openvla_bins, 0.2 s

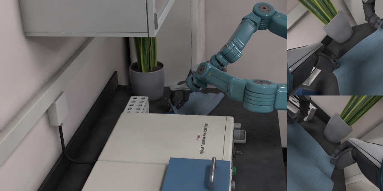R 217 -29 2010, -15 87 47, -91 -31 29, 1, tips 16 40 122, 21 56 124, 4 56 124. L 128 42 1867, -12 84 53, 84 36 -39, 1, tips 16 -42 122, 21 -57 124, 5 -58 124. Camera 872, -6 -90 -42

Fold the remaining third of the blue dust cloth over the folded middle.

138 122 120 135 119 153 0 128 128 128 128 128 128 128 128 128 138 122 120 144 116 145 0 128 128 128 128 128 128 128 128 128
